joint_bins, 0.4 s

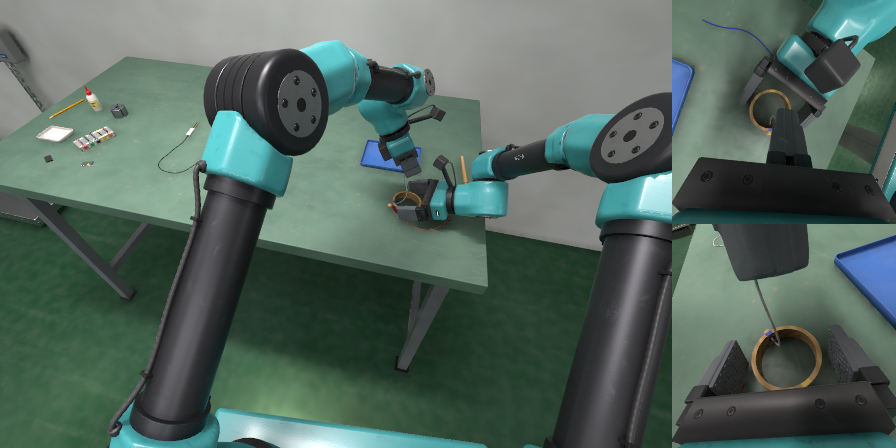R joints 5 50 91 72 49 44, 665 -106 878, 29 88 -39, 95 -32 0, 90. L joints -25 55 71 15 59 118, 674 -99 970, -14 -50 -86, -97 -11 23, 0. Camera 46 9 1497, 64 8 -77, 12 -99 0

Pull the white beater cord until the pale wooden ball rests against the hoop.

138 116 135 118 136 131 245 129 138 125 129 107 125 0
